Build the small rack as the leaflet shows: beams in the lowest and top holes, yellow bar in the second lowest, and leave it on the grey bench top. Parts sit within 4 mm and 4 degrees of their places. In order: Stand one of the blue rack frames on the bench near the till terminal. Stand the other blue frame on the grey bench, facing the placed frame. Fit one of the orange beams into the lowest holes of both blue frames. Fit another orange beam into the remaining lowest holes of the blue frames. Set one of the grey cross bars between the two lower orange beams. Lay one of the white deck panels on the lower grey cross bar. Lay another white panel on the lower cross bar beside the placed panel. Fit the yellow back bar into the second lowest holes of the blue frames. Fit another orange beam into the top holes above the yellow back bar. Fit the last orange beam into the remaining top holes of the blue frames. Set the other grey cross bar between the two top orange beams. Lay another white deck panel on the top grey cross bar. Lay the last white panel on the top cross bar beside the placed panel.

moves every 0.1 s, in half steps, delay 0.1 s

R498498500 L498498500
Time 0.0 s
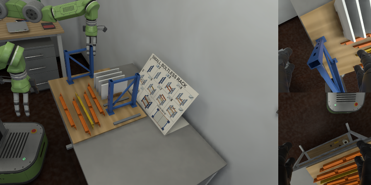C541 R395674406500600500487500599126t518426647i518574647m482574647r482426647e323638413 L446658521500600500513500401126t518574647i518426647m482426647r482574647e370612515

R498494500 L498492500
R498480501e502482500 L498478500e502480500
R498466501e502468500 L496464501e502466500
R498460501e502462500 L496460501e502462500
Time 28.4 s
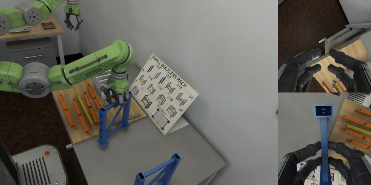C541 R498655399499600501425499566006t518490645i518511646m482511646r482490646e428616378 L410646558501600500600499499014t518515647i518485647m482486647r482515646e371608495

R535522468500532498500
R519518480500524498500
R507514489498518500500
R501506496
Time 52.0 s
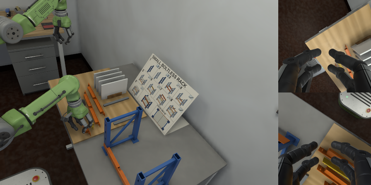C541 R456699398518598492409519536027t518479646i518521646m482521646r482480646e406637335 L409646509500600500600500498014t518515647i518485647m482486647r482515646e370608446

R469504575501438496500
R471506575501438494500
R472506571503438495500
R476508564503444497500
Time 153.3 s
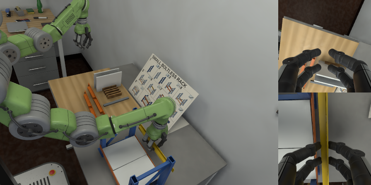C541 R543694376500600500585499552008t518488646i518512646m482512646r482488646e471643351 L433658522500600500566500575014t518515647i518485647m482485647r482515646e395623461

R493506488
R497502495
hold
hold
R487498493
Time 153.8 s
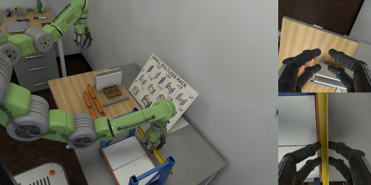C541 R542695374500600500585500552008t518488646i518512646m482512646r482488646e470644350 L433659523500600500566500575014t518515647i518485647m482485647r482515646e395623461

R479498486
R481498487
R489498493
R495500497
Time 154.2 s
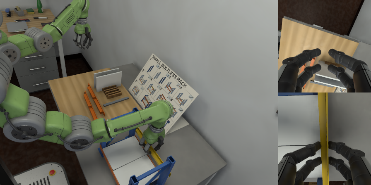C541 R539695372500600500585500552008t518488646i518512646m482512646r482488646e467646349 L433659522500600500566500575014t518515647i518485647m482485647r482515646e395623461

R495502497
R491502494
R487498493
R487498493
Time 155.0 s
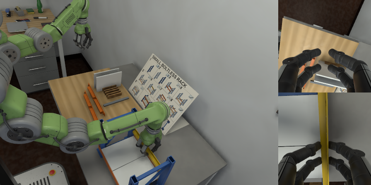C541 R536695371500600500585500552008t518488646i518512646m482512646r482488646e464648347 L433659523500600500566500575014t518515647i518485647m482485647r482515646e395623461

R499506498
R499510498
R498508500
R498504500
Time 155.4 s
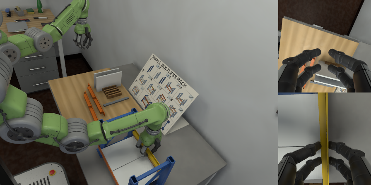C541 R536697370500600500585500552008t518488646i518512646m482512646r482488646e464648347 L433659523500600500566500575014t518515647i518485647m482485647r482515646e395623461

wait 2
Rt500512495i500482492m500482492r500518492
Rt500499500i500499500m500499500r500501500
Ri500501500m500501500r500499500
Rt500499500i500501500m500501500r500499500
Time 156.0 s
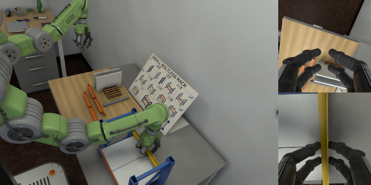C541 R536697371500600500585500552011t518486646i518513647m482513646r482487646e464648347 L433659523500600500566500575014t518515647i518485647m482485647r482515646e395623461

Rt500499500i500501500m500501500r500499500
Rt500498500i500502500m500502500r500498500
Rt500493500i500507500m500506500r500493500
Rm500506500
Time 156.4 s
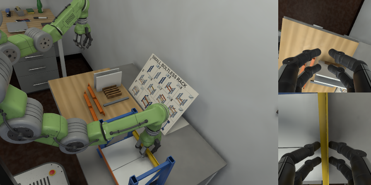C541 R536698371500600500585500552015t518484646i518515647m482516646r482485646e464648347 L433659523500600500566500575014t518515647i518485647m482485647r482515646e395623461

Rt500496500i500505500
Rr500498500
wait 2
R499496498
hold
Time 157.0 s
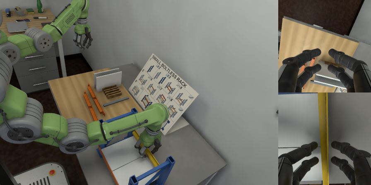C541 R536698371500600500585500552027t518479646i518521647m482521646r482479647e464648347 L433659522500600500566500575014t518515647i518485647m482485647r482515646e395623461

R499488498
R498472500
R500452502500494500500
R498436508500482500500
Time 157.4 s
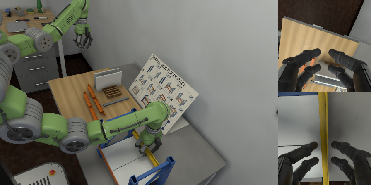C541 R536693371500600500585500553027t518479646i518521647m482521646r482479647e464648347 L433659522500600500566500575014t518515647i518485647m482485647r482515646e395623461

R499422520500470502500
R498412539500460502500
R495404554500450502500
R488406565498442501500
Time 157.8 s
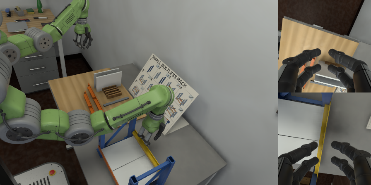C541 R536676377500600500570500572027t518479646i518521647m482521646r482479647e467640350 L433658522500600500566500575014t518515647i518485647m482485647r482515646e395623461

R480412571498436501500
R472422571498434501500
R462436569498434501500
R455454563498436501500
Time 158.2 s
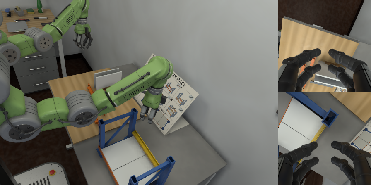C541 R532659392500600497530503595027t518479646i518521647m482521646r482479647e468625358 L433659523500600500566500575014t518515647i518485647m482485647r482515646e395623461

R448472559500436502500
R440484559500436500500
R434496558498436500500
R428510556498434500500
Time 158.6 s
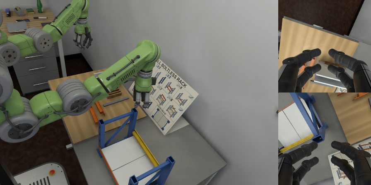C541 R520654406501600496482504598027t518479646i518521647m482521646r482479647e462617364 L433659523500600500566500575014t518515647i518485647m482485647r482515646e395623461

R422522555498434500500
R421530552498434500500
R419538550498434500500
R420548548498434500500
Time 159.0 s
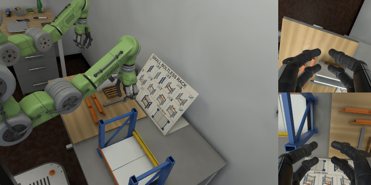C541 R504659418504600495438507578027t518479646i518521647m482521646r482479647e453620366 L432659523500600500566500575014t518515647i518485647m482485647r482515646e395623461

R418554547500434500500
R418558547500434500500
R418562545500434498500
R417566543500434498500
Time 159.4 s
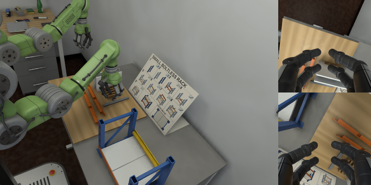C541 R487671428507600496408508539027t518479646i518521647m482521646r482479647e443628367 L432659523500600500566500575014t518515647i518485647m482485647r482515646e395623461

R417568543500436498500
R419570543500436498500
R422574540502440499500
R430572534502446500500
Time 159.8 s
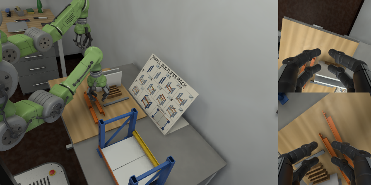C541 R469686438510600500401510491027t518479646i518521647m482521646r482479647e435636368 L432659523500600500566500575014t518515647i518485647m482485647r482515646e395623461

R444566527502454500500
R460558521502462499500
R474548512502472499500
R487536503502480500500
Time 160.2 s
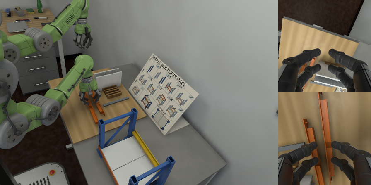C541 R458700444510599503409511460027t518479646i518521647m482521646r482479647e431642368 L433659523500600500566500575014t518515647i518485647m482485647r482515646e395623461

R496520499502488500500
R500508498
hold
hold
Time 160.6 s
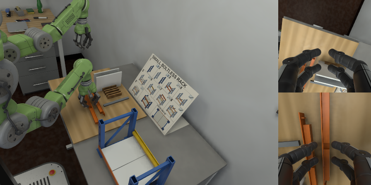C541 R457704445510599505412511453027t518479646i518521647m482521646r482479647e430644367 L433659523500600500566500575014t518515647i518485647m482485647r482515646e395623461

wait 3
R501498496
hold
R501500496
hold
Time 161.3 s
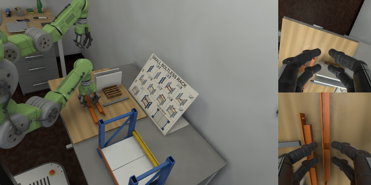C541 R457704445510599505412511454027t518479646i518521647m482521646r482479647e430644367 L433659523500600500566500575014t518515647i518485647m482485647r482515646e395623461

hold
R499510498
R499522498
R499528496
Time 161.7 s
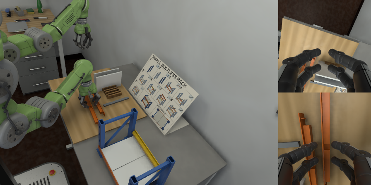C541 R457706445509599505412511454027t518479646i518521647m482521646r482479647e430644367 L432659523500600500566500575014t518515647i518485647m482485647r482515646e395623461

R499528498
R499526498
R499520498
R501510496
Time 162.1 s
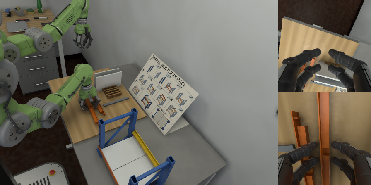C541 R457712445510599505412511454027t518479646i518521647m482521646r482479647e430646367 L433659523500600500566500575014t518515647i518485647m482485647r482515646e395623461

R499502498
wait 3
Rt500504501i500495500m500495500r500505500
hold
Rt500504500i500495500r500505500
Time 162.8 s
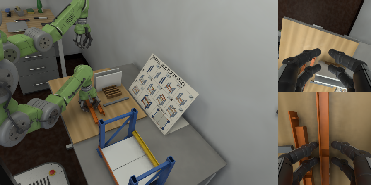C541 R457713445510599505412511454025t518480646i518521647m482520646r482480647e430646367 L433659523500600500566500575014t518515647i518485647m482485647r482515646e395623461

Rt500506500i500495500m500495500r500505500
Rt500506500i500495500m500495500r500505500
Rt500501499i500498499m500498499r500502499
R501500496t500509495i500485493m500486493r500514493
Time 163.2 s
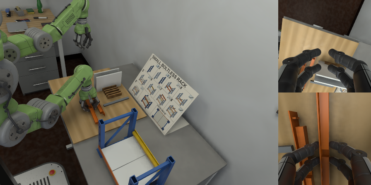C541 R457713445510599505412511454016t518485647i518516647m482516647r482484647e430646367 L433659523500600500566500575014t518515647i518485647m482485647r482515646e395623461

Rt500518490i500472485m500473486r500527486
Rt500524487i500465480m500466481r500534480
Rt500523488i500466481r500533482
hold
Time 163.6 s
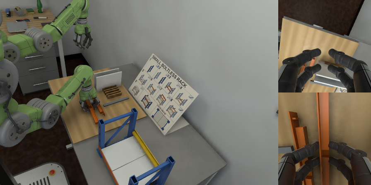C541 R457713444509599505412511454013t518486646i518514646m482515646r482486646e430646367 L433659523500600500566500575014t518515647i518485647m482485647r482515646e395623461

Rm500468482
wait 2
R499482498
R500466498
R515460498500498502500
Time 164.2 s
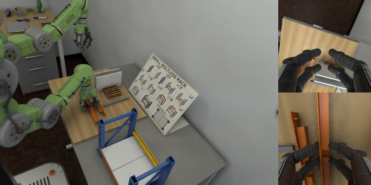C541 R457711445509599505412511454013t518486645i518514646m482514646r482486646e430646367 L433659523500600500566500575014t518515647i518485647m482485647r482515646e395623461

R534460496499496504500
R559458496499496504500
R582456494498496501500
R599456492498494501500
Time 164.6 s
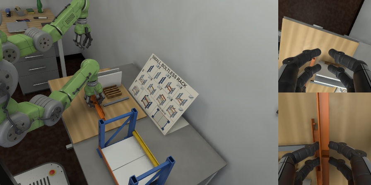C541 R466702444507600504413508451013t518486645i518514646m482514646r482486646e433643369 L432659523501600500566500575014t518515647i518485647m482485647r482515646e395623461

R606456488497494503500
R608456482498496501500
R609456478498496501500
R604460471
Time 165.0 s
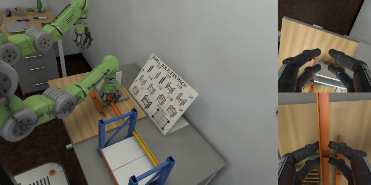C541 R489694442505600503415506448013t518486645i518514646m482514646r482486646e444636374 L433659523500600500566500575014t518515647i518485647m482485647r482515646e395623461

R602460462
R601462451
R598462446
R594464437
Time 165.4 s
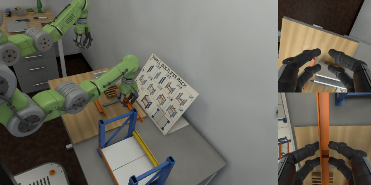C541 R512686434504600502415505447013t518486645i518514646m482514646r482486645e456629375 L433659523500600500566500575014t518515647i518485647m482485647r482515646e395623461

R589464432
R583464424
R575464416
R565466407
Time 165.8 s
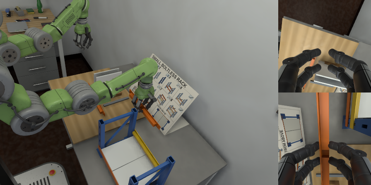C541 R531678419504600503415505447012t518486645i518514646m482514646r482486645e466624371 L433659523500600500566500575014t518515647i518485647m482485647r482515646e395623461

R556468401e525478459 Le503502503
R541470393
R527470391
R514474394
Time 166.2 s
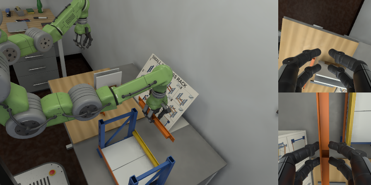C541 R542672398505600503415505447012t518486645i518514646m482514646r482486645e471620361 L433659523500600500566500575014t518515647i518485647m482485647r482515646e395623461

R504478402
R496484418
R493490436
R493498455
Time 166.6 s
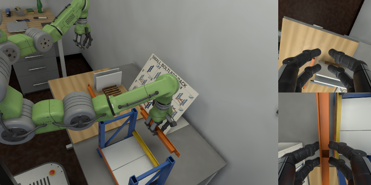C541 R543668379505600503415506447012t518486645i518514646m482514646r482486645e469620352 L433658522500600500566500575014t518515647i518485647m482485647r482515646e395623461

R491504471
R493504486
R497500495
hold
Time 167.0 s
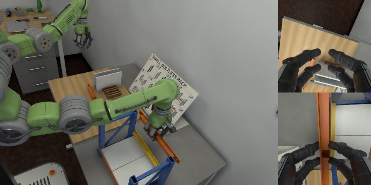C541 R542669374505600503415505447012t518486645i518514646m482514646r482486645e467621348 L433659523500600500566500575014t518515647i518485647m482485647r482515646e395623461

hold
hold
hold
R496498499
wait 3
R489496493
R482496489
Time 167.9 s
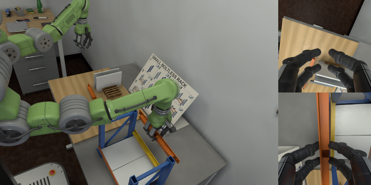C541 R542669374505600502415505447012t518486645i518514646m482514646r482486645e467621348 L433659523500600500566500575014t518515647i518485647m482485647r482515646e395623461

R480496489
R482498489
R488500491
R491498494
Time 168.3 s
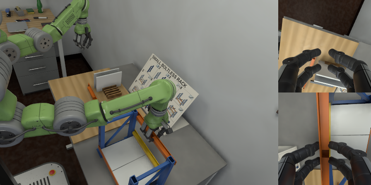C541 R538668372505600503415506447012t518486645i518514646m482514646r482486645e463622347 L433659522500600500566500575014t518515647i518485647m482485647r482515646e395623461

R493502496
R495502497
R491500494
R489498493
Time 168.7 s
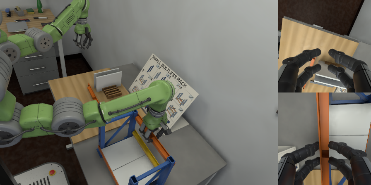C541 R537669371505600502415505447012t518486645i518514646m482514646r482486645e462623347 L433659523500600500566500575014t518515647i518485647m482485647r482515646e395623461

R491498494
hold
R499502498
R498508500
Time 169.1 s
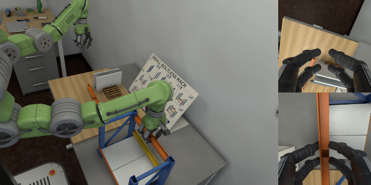C541 R536669370505600502415505447012t518486645i518514646m482514646r482486646e461623346 L433659523500600500566500575014t518515647i518485647m482485647r482515646e395623461

R498510500
R499508498
R499504498
hold
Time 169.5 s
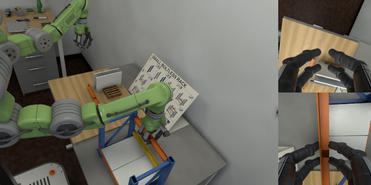C541 R536671370505600502415505447012t518486645i518514646m482514646r482486645e461624346 L433659522500600500566500575014t518515647i518485647m482485647r482515646e395623461

hold
Rt500511495i500482492m500482492r500517493
Rt500499500i500499500m500499500r500501500
Ri500501500m500501500r500499500
Rt500499500i500501500m500501500r500499500
Rt500499500i500501500m500501500r500499500
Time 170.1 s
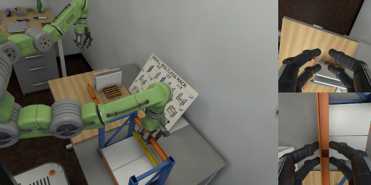C541 R536671370505600503415505447017t518484646i518516646m482516646r482484646e461624346 L433659523500600500566500575014t518515647i518485647m482485647r482515646e395623461

Rt500498500i500502500m500502500r500498500
Rt500497500i500503500m500503500
Rt500498500
Ri500502500r500498500
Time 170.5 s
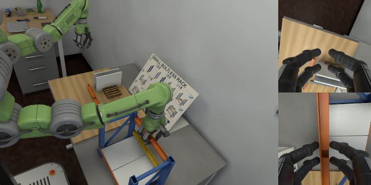C541 R536671370505600502415505447021t518481646i518518646m482519646r482482646e461624346 L433659523500600500566500575014t518515647i518485647m482485647r482515646e395623461

Rt500499500i500502500m500501500r500498500
Rt500498500m500501500r500498500
Rr500498500
R498496500
Rm500501500
R499488498
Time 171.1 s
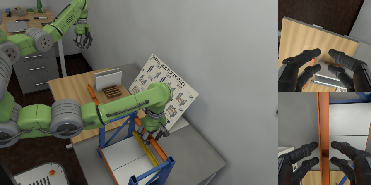C541 R536671370505600502415505447026t518479646i518521647m482520646r482479646e461624346 L433659523500600500566500575014t518515647i518485647m482485647r482515646e395623461

R499476498
R496464499
R491460502
R481460510
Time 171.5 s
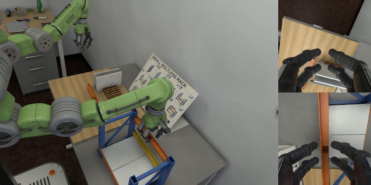C541 R536665371505600503415505447026t518479646i518521647m482521646r482479646e461622346 L433659522500600500566500575014t518515647i518485647m482485647r482515646e395623461

R466460518
R454462528
R446462536e477498511
R447466538e480502514
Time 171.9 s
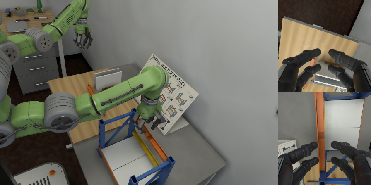C541 R528657375505600502415506447026t518479646i518521647m482521646r482479646e457618347 L433659522500600500566500575014t518515647i518485647m482485647r482515646e395623461

R456470534e484500513
R466476527e489494510
R477484517
R485490509
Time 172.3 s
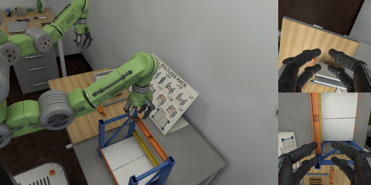C541 R520652382505600502415506447026t518479646i518521647m482521646r482479646e453619349 L433659523500600500566500575014t518515647i518485647m482485647r482515646e395624461

hold
hold
hold
R499498498
hold
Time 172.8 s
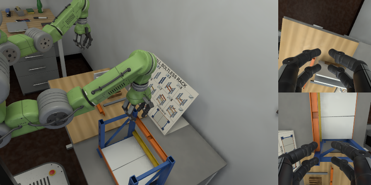C541 R519651383505600502415505447026t518479646i518521647m482521646r482479646e452618349 L433659523500600500566500575014t518515647i518485647m482485647r482515646e395624461

B500503500
B500510500
B500521500
B500532500
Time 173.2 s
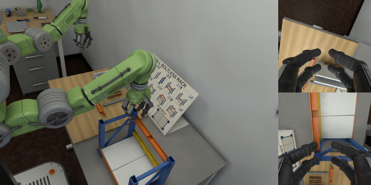C541 R518651384504600503415505447026t518479646i518521647m482521646r482479646e451618351 L432658524500600500566500575014t518515647i518485647m482485647r482515646e394624462

B500542499
B500550499
B500555500
B500558500
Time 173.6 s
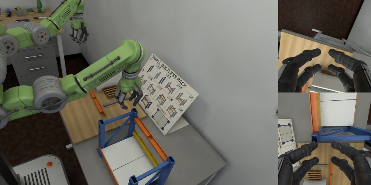C541 R507651401505600502415505447026t518479646i518521647m482521646r482479646e442618365 L422658541500600500566500575014t518515647i518485647m482485647r482515646e385624477

B500558500
B500556499
B500552499
B500546500
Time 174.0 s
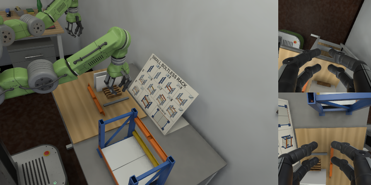C541 R494651422505600502415505447026t518479646i518521647m482521646r482479646e429618386 L409659562501600500567500575014t518515647i518485647m482485647r482515646e372624497

B500538500
B500529500
B500518500
hold
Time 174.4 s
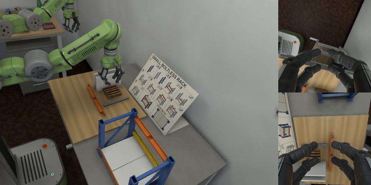C541 R486650435505600502415505447026t518479646i518521647m482521646r482479646e420618400 L400659575501600499567500575014t518515647i518485647m482485647r482515646e363623512

hold
R502502492 B500500500
R493512504
R480526522
